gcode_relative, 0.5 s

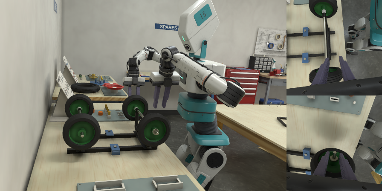R 421 0 143, -6 30 -95, -98 -20 0, 34. L 314 315 234, 4 -30 -95, -96 -28 4, 34. Base. Camera 494 1461 533, -8 -97 -22, -99 7 8

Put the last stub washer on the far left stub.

T1 G91 G1 X5.9 Y-9.7 Z16.2 A-0.2 B-0.1 C0.0 S33.9
T2 G91 G1 X-0.2 Y-28.7 Z-2.0
